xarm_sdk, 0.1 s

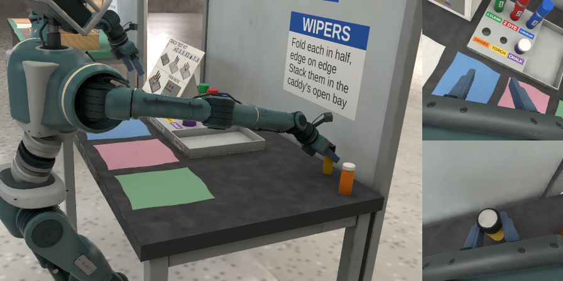R 763 -447 921, 75 -20 -62, -26 -96 0, 30. L 416 220 1106, 50 1 -86, 0 -100 0, 66. Base. Camera -485 -1339 1500, 60 72 -35, 78 -62 5
right.set_servo_cartesian([763.1, -447.1, 921.2, -179.6, -51.3, -15.5])
right.set_gripper_position(235)
left.set_servo_cartesian([415.7, 219.5, 1106.0, -179.7, -30.2, 0.0])
left.set_gripper_position(507)
base.move(0.0, 0.0, 0.0)

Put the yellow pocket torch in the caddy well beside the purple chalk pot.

right.set_servo_cartesian([759.0, -446.1, 944.2, -179.5, -51.4, -15.5])
right.set_gripper_position(201)
left.set_servo_cartesian([415.4, 219.3, 1106.0, -179.7, -30.2, 0.0])
base.move(0.0, 0.1, 0.0)
